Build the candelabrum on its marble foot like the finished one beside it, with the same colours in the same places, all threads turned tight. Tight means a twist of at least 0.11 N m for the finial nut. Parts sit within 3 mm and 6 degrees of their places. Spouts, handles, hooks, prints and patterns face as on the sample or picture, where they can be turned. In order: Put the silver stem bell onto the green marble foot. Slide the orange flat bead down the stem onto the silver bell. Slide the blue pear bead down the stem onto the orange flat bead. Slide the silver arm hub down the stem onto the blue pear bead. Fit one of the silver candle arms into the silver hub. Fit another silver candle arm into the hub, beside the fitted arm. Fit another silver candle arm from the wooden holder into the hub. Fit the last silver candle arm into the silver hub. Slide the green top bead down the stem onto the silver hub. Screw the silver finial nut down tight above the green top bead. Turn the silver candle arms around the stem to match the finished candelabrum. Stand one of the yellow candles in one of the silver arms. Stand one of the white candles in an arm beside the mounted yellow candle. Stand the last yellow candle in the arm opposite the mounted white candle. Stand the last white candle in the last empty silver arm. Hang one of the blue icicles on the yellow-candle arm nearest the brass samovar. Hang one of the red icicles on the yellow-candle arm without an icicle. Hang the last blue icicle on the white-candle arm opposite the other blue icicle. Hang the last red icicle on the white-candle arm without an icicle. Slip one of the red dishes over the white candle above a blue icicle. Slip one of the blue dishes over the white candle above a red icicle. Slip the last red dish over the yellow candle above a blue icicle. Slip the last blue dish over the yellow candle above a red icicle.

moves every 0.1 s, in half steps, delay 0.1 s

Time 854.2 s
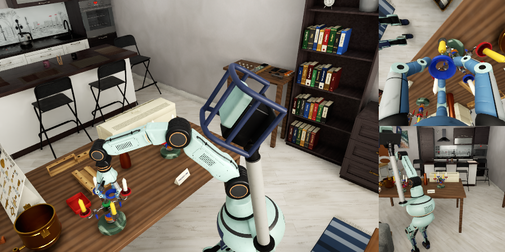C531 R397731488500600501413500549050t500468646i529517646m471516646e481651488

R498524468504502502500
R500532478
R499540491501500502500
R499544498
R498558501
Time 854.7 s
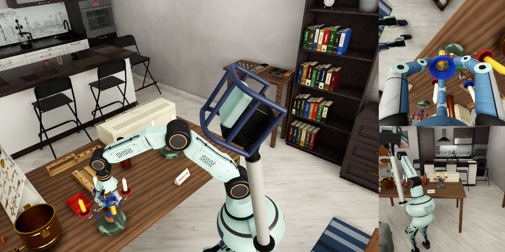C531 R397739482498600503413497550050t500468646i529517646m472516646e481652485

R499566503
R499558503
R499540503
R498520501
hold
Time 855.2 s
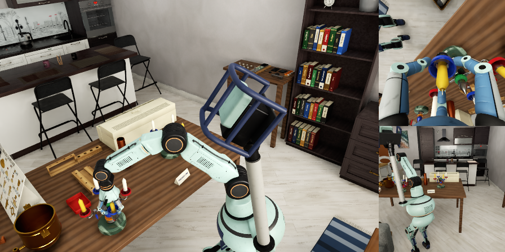C531 R396753483498600503413497550050t500468646i529517646m472516646e477656485

R500500500
hold
hold
R500506500
R501512502
R501514502501500497500
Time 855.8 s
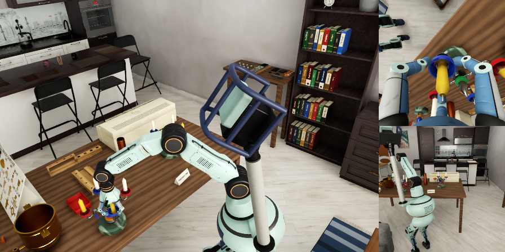C531 R396755483498600503413497550050t500468646i529517646m472516646e476656485

R500514500
R498520501500500500500t500513496i483492495m517492494
R500524500
R501524502
R500520500
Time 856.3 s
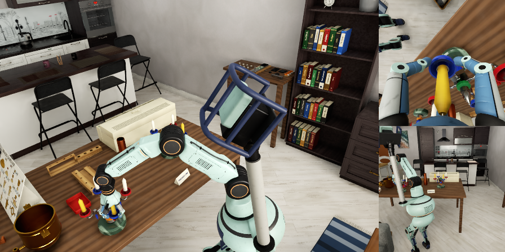C531 R396760483499600503413497550050t500469646i529517646m472517646e474658485

R500512500
R500504500
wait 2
Rt500506498i491495497m509495497
Rt500501500i499500500m501500500
Rt500498500i502501500m498501500
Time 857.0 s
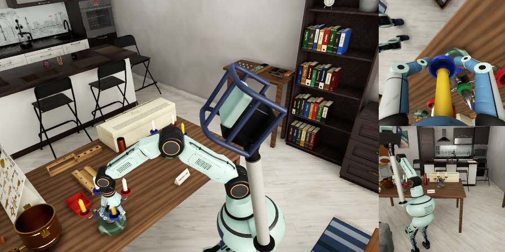C531 R396762483499600503413497550050t500468646i530518647m471517646e473659485

Rt500496500i503502500m497502500
Rt500496500i503502500m497502500
hold
Rt500497500i501500500
Rm499500500
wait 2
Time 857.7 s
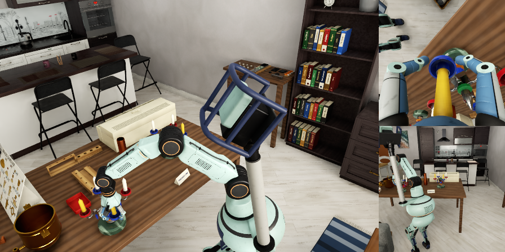C531 R396762483499600503413497550060t500462646i533520647m467519647e473659485

R500480500
R500458500
R500430500
R500410500t500494500i505503500m494503500
R500398500t500490500i508505500m491505500
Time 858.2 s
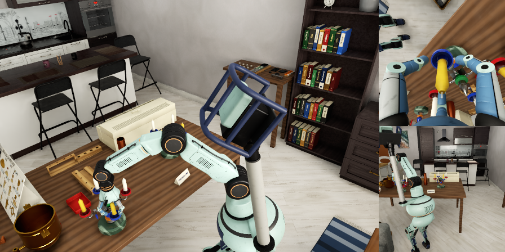C531 R396751483499600503413497550061t500461646i533520647m467519647e476656485

R503396501
R513402501
R527408502i502501500
R558432501
R587458501
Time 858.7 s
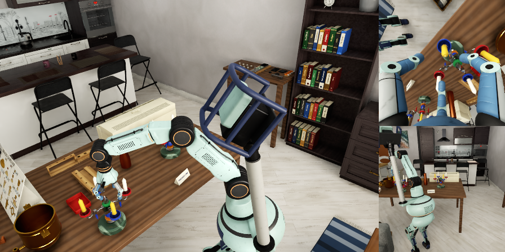C531 R400725483498600503413497550080t500452646i541524647m459524647e485648486

R595474500
R587480501
R565486501
R542490502
R520496501
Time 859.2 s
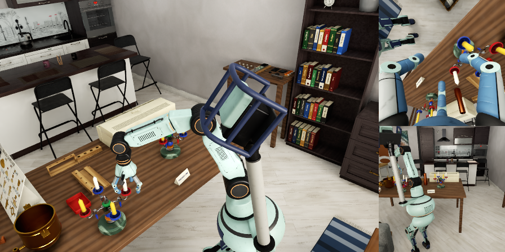C531 R422719484498600503413497550080t500452646i541524647m458524647e506636487

hold
hold
hold
hold
hold
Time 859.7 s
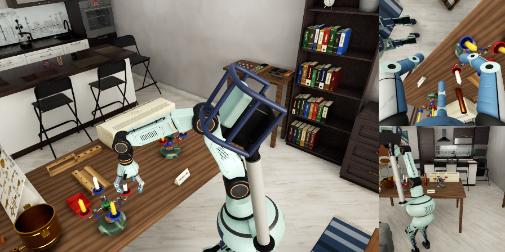C531 R424719484499600503413497550080t500452646i541524647m458524647e508635487

hold
hold
hold
hold
hold
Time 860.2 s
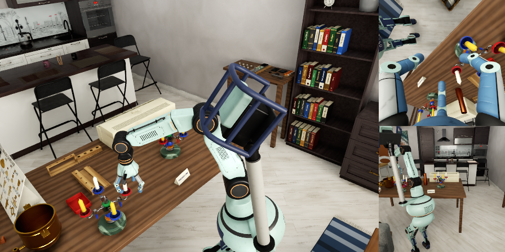C531 R424719484499600503413497550080t500452646i541524647m458524647e508635487

done
